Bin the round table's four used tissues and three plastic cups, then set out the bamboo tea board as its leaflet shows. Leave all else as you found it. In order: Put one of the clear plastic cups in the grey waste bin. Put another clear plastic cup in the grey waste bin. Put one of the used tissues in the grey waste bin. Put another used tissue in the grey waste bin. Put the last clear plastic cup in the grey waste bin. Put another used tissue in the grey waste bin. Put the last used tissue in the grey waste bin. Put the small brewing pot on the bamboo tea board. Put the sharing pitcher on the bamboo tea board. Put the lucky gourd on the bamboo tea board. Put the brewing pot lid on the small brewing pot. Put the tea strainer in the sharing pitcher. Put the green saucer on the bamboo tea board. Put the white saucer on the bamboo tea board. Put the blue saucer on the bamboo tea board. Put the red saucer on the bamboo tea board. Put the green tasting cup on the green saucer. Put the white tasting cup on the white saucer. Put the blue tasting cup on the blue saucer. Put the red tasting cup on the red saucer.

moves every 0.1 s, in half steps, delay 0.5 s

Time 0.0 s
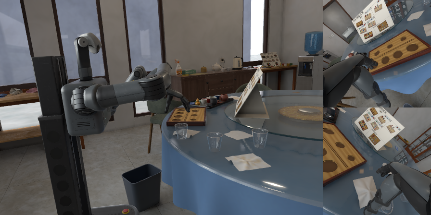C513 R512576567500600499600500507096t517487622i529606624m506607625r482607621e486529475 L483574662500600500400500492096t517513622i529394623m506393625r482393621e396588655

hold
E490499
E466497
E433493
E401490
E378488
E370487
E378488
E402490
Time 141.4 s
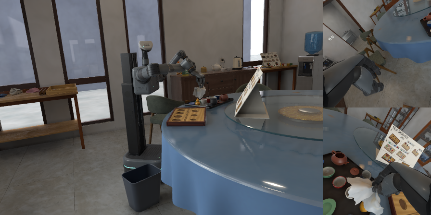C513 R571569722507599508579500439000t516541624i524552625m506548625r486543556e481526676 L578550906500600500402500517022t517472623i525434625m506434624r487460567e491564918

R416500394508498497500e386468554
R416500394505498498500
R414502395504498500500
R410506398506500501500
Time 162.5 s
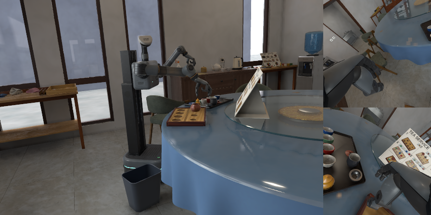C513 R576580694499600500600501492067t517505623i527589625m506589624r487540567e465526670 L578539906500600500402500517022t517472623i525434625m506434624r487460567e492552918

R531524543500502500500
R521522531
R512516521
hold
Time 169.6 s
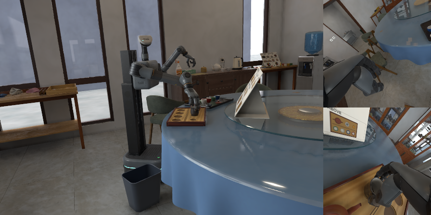C513 R547591634500600500525500403053t517512624i527581625m506581625r487542557e451523669 L578539906500600500402500517022t517472623i525434625m506434624r487460567e491552918

R500496500r500499505
R500480500
R500462504t500502500i500498500m500497500r500500502
R502454516498494499500t500508500i499493500m500491500
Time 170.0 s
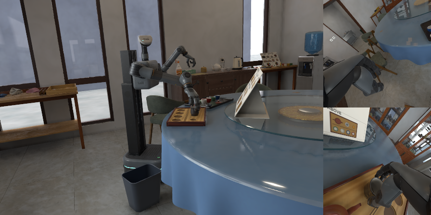C513 R547591634500600500525500403061t517508624i527585625m506585625r487541559e451523669 L578539907500600500402500517022t517472623i525434625m506434624r487460567e491552918

R503456532497486501500t500511500i499489500m500489500
R505462557497476503500t500509500i500496500m500495500
R508470578497466503500t500503500i500495500m500496500
R516480601497462503500t500498500i500499500m500499500
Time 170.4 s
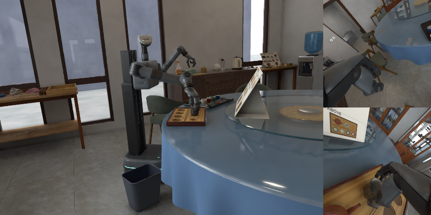C513 R547588634500600500525500403061t517508624i527585625m506586625r487540566e451521669 L579539906500600500402500517022t517472623i525434625m506434624r487460567e491552918

R522492617497464503500t500502499i500496499m500497499
R527506624497474501500t500502500i500499500m500499500
R533518627499484497500t500503500i500498500m500498500e542526495
R535524626502488496500t501507499i500496499m500497499r500500498
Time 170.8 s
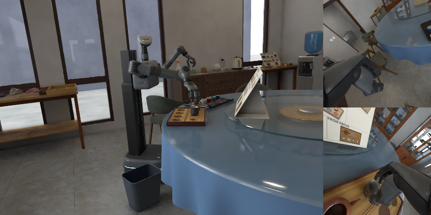C513 R548579644499600498538498408042t517518624i526577625m506576625r487540566e447517670 L578539906500600500402500517022t517472623i525434625m506434624r487460567e491552918

R533526625503490497500t500501500i500500499m500501500r500500501
R531526621504486500500t500499500i500502500r500500501
R528524618504480500500
R521518604505478502500
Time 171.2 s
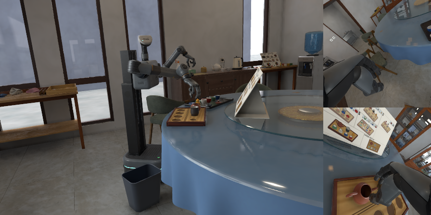C513 R553578669499600495558496419038t517519624i526574625m506574625r487540566e452520669 L578539907500600500402500517022t517472623i525434625m506434624r487460567e491552918

R517516593505480502500
R513514578504484502500e544520514
R511512564503488499500e536512512
R509510548503494499500e528514511
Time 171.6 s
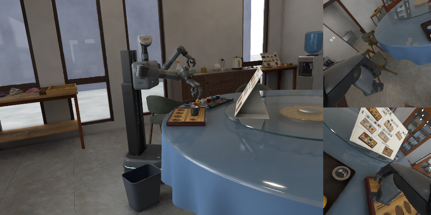C513 R560583693501600496565496424035t517521623i526573624m506574624r487540567e463528669 L578538907500600500401500517022t517472623i525434625m506434624r487460567e491552918

R505510537502498501500
R503504519
hold
hold
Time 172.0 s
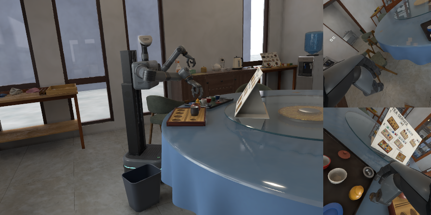C513 R564587716500600499576499435038t517520623i526574624m506574625r487540567e476535673 L578538907500600500401500517022t517472623i525434625m506434624r487460567e491552918

hold
hold
R502516501
R502532501
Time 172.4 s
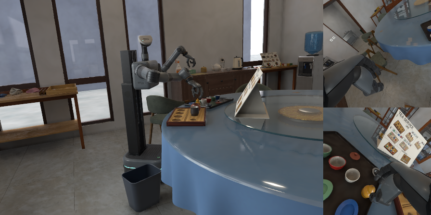C513 R565588723500600500577500436038t517520623i526574624m506574625r487540567e480537674 L579539907500600500402500517022t517472623i525434625m506434624r487460567e491552918

R502534501
R500526500t500503500i500498500m500497500
R500514500t500505500i500496500m500495500
Ri500496500m500495500
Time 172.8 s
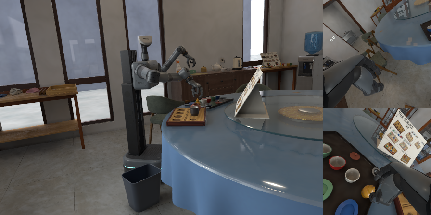C513 R565588722500600500577500436038t517520623i526574624m506574625r487540567e480538674 L578539907500600500402500517022t517472623i525434625m506434624r487460567e491552918

Rt500504500i500496500m500495500
Rt500504500i500496500m500495500
Ri500496500m500495500
Rt500504500i500496500m500495500
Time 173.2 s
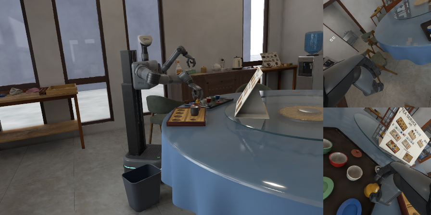C513 R565595723500600500577500436035t517521624i526573624m506573625r487540567e480541675 L579539906500600500402500517022t517472623i525434625m506434624r487460567e491552918

Rt500499500i500496500m500499500
Ri500496500
Ri500496500m500501499
Ri500495500
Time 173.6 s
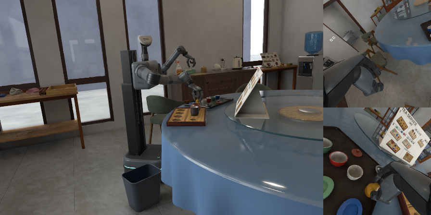C513 R565595723500600500577500436024t517527624i525568624m506566625r487540567e480541675 L578539907500600500402500517022t517472623i525434625m506434624r487460567e491552918

Rt500504499i500500499m500498499
Rt501509498i500499499m500496499r500500497
Rt501507499
R500496500t500506499i500498500r500500497
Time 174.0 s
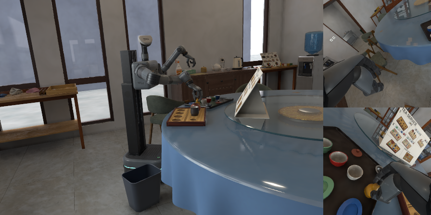C513 R565595723500600500577500436022t517526624i525563625m506565625r487540567e480541675 L578539907500600500402500517022t517472623i525434625m506434624r487460567e491552918

R500476500t500507499i500497499m500496499r500500497
R498454495m500495499r500500497
R495434482500504500500i500496499r500500497
R493422466500508500500t500508498m500495498r500500497e483456490
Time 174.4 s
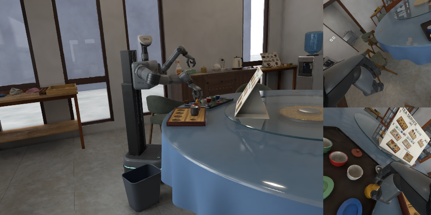C513 R565595723500600500577500436019t517528623i525563624m506565624r487540565e480541675 L578539907500600500402500517022t517472623i525434625m506434624r487460567e491552918

R488424444500516500500t501510498m500494498e467452485
R485432423500524500500t501511497i500496499r500501498e459452484
R477444400500530500500m500494498r500501498
R476454384500536500500
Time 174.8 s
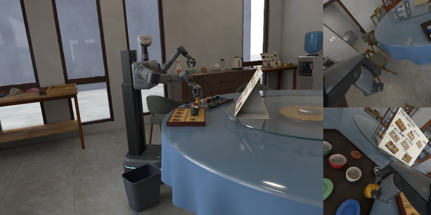C513 R565588722500600500577500436019t517528624i525562624m506564625r487540561e479537674 L579539907500600500402500517022t517472623i525434625m506434624r487460567e491552918

R471466375499538502500m500493497r500501499
R466476372499538502500
R461488373500534500500
R458496374500532500500e445468501
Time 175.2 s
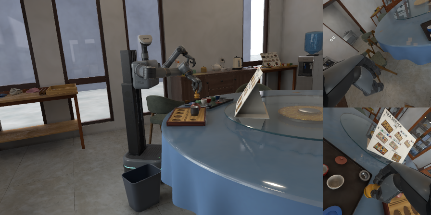C513 R562573708500600500567500426018t517529623i525562624m506564625r487541558e469527671 L578539907500600500402500517022t517472623i525434625m506434624r487460567e491552918

R457504371499532502500e453472503
R461508373498532499500e468484503
R468510371498536499500t500509498m500494498r500501499e488496501
R473508369498540499500t500511498m500493498
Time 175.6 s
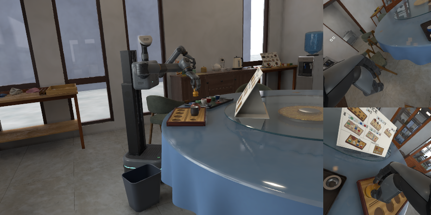C513 R556567684500600500546500411018t517529623i525562624m506564624r487542557e460522669 L578538906500600500402500517022t517472623i525434625m506434624r487460567e491552918

R481510373500540500500
R486516380499536502500t501511497m500493497
R491528395497530501500
R494538412498522499500
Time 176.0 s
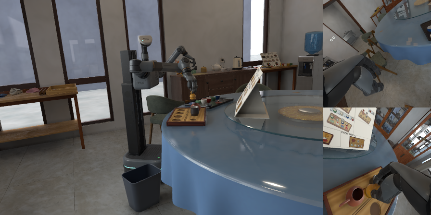C513 R546567652500600501520501402018t517528623i525562624m506564624r487542557e449516670 L578538907500600500402500517022t517472623i525434625m506434624r487460567e491552918

R497544433498514499500
R502546452498508499500
R503540469
R503532479
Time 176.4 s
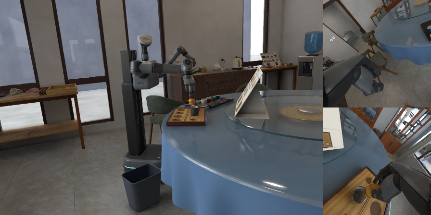C513 R543569628500600501494501400018t517529624i525562624m506564625r486543556e453519669 L578539906500600500402500517022t517472623i525434625m506434624r487460567e491552918

R502516490t500509498i500497499m500494498
Rt500507498m500495498
Ri500498499
R499500502
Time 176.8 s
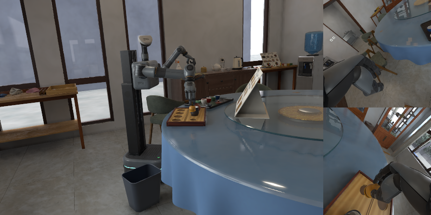C513 R541579612500600501482501402018t517528623i525562624m506564624r486543556e460526669 L578538906500600500402500517022t517472623i525434625m506434624r487460567e491552918

R500502500
R499514497
R499528497
R499532497
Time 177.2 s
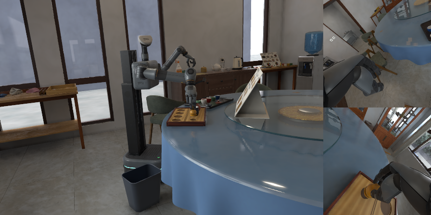C513 R542583609500600500482500402018t517528623i525562624m506564624r486543556e461528669 L578539906500600500402500517022t517472623i525434625m506434624r487460567e491552918

R499528497
R499520497
R500514500t500506499i500498500m500496499
R500506500500502500500t500502500i500499500m500499500
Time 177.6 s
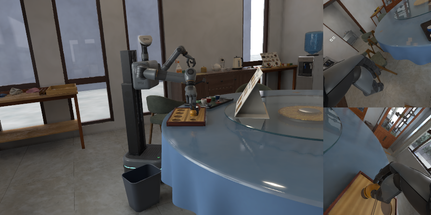C513 R542585608500600500482500402018t517528623i525562624m506564624r486543556e461529669 L578539907500600500402500517022t517472623i525434625m506434624r487460567e491552918

R500502500t500499500i500501500m500501500
Rt500499500m500501500
Rt500498500i500502500m500502500
Rt500498500i500503500m500503500
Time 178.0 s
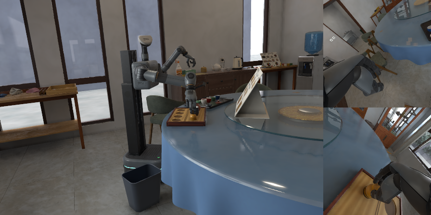C513 R542590608500600500482500402018t517528623i525562624m506564624r486543556e462531669 L578539906500600500402500517022t517472623i525434625m506434624r487460567e491552918

Rt500496500i500504500m500504500
Rt500497500
Rt500499500i500503500m500502500r500499503
Ri500503500r500498506
